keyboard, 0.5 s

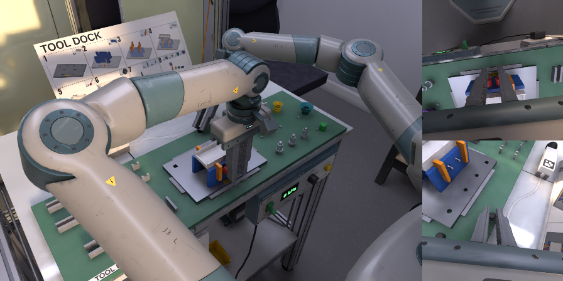R -22 590 757, -38 71 -60, -84 0 54, 14. L 69 560 543, 0 100 0, -79 0 -61, 22. Base. Camera 1485, 1 65 76, 100 -2 0

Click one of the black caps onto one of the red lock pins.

R> d1 r29 k2 e3 l5 x14
